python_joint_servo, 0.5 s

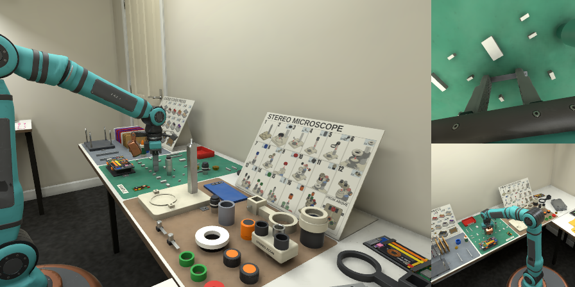R joints 31 0 118 1 62 -150, 535 -281 793, 0 1 -100, -87 -49 0, 41. Base. Camera -507 -795 1182, 94 22 -24, 23 -97 0
arm.servo_j([0.538, 0.002, 2.057, 0.009, 1.090, -2.622])
arm.gripper.move(0.041)
base.move(0.000, 0.000, 0.000)

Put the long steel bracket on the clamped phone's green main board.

arm.servo_j([0.589, -0.010, 2.092, 0.007, 1.068, -2.198])
arm.gripper.move(0.042)
